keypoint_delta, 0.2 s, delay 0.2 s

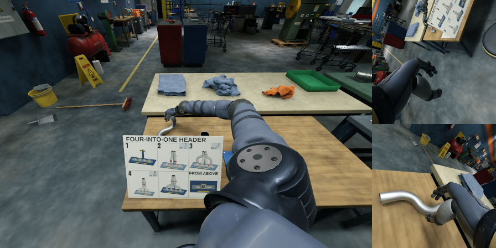R -103 609 692, -9 99 9, -68 -12 72, 48, tips 15 15 124, 24 78 126, 6 78 125, -10 41 66, -21 39 59. L -598 296 -2, -23 97 2, -53 -11 -84, 44, tips 15 -17 124, 24 -76 126, 6 -76 125, -10 -40 66, -22 -39 60. Base. Head -50 42. Camera 1448, 0 67 74, 100 0 0

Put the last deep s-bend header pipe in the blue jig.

R496524502t500500500i500500500r500500500l500500500 L500500500497500496502501504t500500500i500500500m500499500r500500500l501500500 B500500500
